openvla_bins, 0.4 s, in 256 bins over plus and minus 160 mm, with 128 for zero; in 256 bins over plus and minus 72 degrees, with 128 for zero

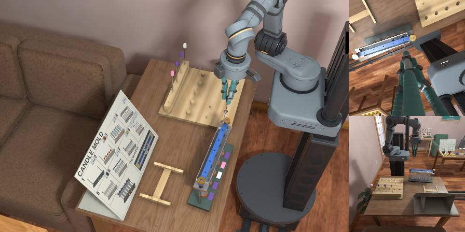R 195 -66 1500, -2 64 77, -4 -77 63, 15. Base. Camera 1498, -1 -62 -78

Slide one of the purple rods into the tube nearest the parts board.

124 134 131 128 131 126 14 128 128 128
